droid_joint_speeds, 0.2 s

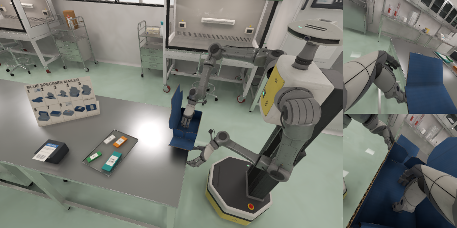R joints 80 39 -123 100 12 -5 67, 536 -21 18, 1 0 -100, 19 98 0, 62, tips 12 13 134, 25 91 135, 6 91 135, -11 94 131. L joints -17 4 -31 104 -64 -71 153, 465 242 0, 83 0 -56, 5 -100 7, 90, tips 10 2 134, 20 -105 135, 6 -104 135, -11 -104 131. Torso joints 782. Base. Camera 427 873 894, 20 -72 -66, -96 -29 3

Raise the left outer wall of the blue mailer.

[0.00, 0.00, 0.00, -0.01, 0.00, 0.01, 0.00, 0.35, 0.000, 0.000, 0.000, 0.000, 0.000, 0.000, 0.000, 0.000, 0.000, 0.000, 0.000, 0.000, 0.09, 0.34, -0.18, 0.20, 0.01, 0.02, -0.39, 0.14, 0.000, 0.000, 0.000, 0.001, 0.005, 0.002, 0.000, 0.000, 0.000, 0.000, 0.000, 0.000, 0.001, 0.000, 0.000, 0.00]
